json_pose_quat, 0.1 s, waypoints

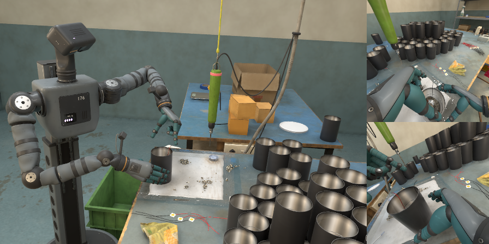R 364 216 68, -26 81 -53, 95 30 0, 96, tips 15 -13 123, 21 106 124, 4 107 125, -13 107 121, -28 103 103. L 358 267 191, 20 -53 -82, -94 -35 0, 69, tips 15 12 123, 15 -101 125, 6 -43 74, -10 -40 66, -21 -39 60. Camera 1306 -467 739, -70 61 -37, 65 76 4
{"right": {"position": [0.364, 0.216, 0.068], "rotation": [0.392, -0.519, -0.705, -0.285], "gripper": 0.096, "thumb": [0.015, -0.013, 0.123], "index": [0.021, 0.106, 0.124], "middle": [0.004, 0.107, 0.125], "ring": [-0.013, 0.107, 0.121], "little": [-0.028, 0.103, 0.103]}, "left": {"position": [0.358, 0.267, 0.191], "rotation": [0.169, 0.783, -0.546, 0.244], "gripper": 0.069, "thumb": [0.015, 0.012, 0.123], "index": [0.015, -0.101, 0.125], "middle": [0.006, -0.043, 0.074], "ring": [-0.010, -0.040, 0.066], "little": [-0.021, -0.039, 0.060]}}

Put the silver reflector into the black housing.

{"right": {"position": [0.383, 0.161, 0.103], "rotation": [0.392, -0.516, -0.705, -0.288], "middle": [0.004, 0.106, 0.126], "ring": [-0.013, 0.106, 0.122], "little": [-0.028, 0.105, 0.102]}, "left": {"position": [0.383, 0.312, 0.216], "rotation": [0.170, 0.783, -0.546, 0.244], "thumb": [0.014, 0.012, 0.123], "index": [0.015, -0.105, 0.123], "ring": [-0.010, -0.040, 0.065]}}
